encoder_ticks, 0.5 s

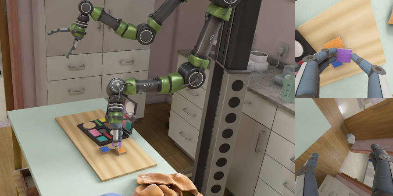R joints 0 31 87 9 -106 13, 756 -207 341, 77 -1 -64, 62 -23 75, 126, tips 0 -75 146, 12 74 147, -12 74 147. L joints 8 8 81 -39 -82 -106, 503 347 78, -9 0 -100, 17 98 -2, 34, tips 0 26 145, 12 -25 147, -12 -25 146. Torso joints 802. Camera 681 1605 871, -21 -89 -41, -98 19 9
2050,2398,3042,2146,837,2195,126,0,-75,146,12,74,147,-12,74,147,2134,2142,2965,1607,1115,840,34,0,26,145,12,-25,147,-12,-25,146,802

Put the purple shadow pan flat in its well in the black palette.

2050,2396,3044,2146,836,2194,126,0,-75,146,12,74,147,-12,74,147,1943,2284,2782,1662,867,1232,19,0,18,143,12,-18,145,-12,-18,145,802
